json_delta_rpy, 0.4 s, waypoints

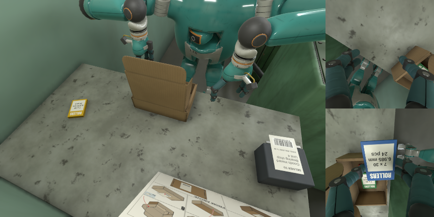R 430 -203 921, 0 -2 -100, -100 2 0, 62, tips 0 -39 145, 12 40 146, -12 40 146. L 482 146 919, 0 0 -100, 54 -84 0, 89, tips 0 54 145, 12 -53 147, -12 -53 147. Base. Camera 909 68 1378, -53 -23 -81, -32 94 -5

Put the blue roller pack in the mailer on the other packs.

{"right": {"position": {"x": 47.2, "y": 85.3, "z": -17.4}, "rotation": {"roll": 0.1, "pitch": 0.2, "yaw": 0.0}, "grip": 0.37, "thumb": {"thumb_x": 0.0, "thumb_y": 26.6, "thumb_z": -6.2}, "index": {"index_x": 0.0, "index_y": -23.5, "index_z": -4.3}, "middle": {"middle_x": 0.0, "middle_y": -22.5, "middle_z": -4.1}}, "left": {"position": {"x": 0.4, "y": -0.3, "z": -0.3}, "thumb": {"thumb_x": 0.0, "thumb_y": 0.2, "thumb_z": 0.0}, "index": {"index_x": 0.0, "index_y": 0.0, "index_z": -0.1}, "middle": {"middle_x": 0.0, "middle_y": -0.1, "middle_z": 0.0}}, "base": {"forward": -0.1, "left": 0.0, "turn_left": 0.0}}
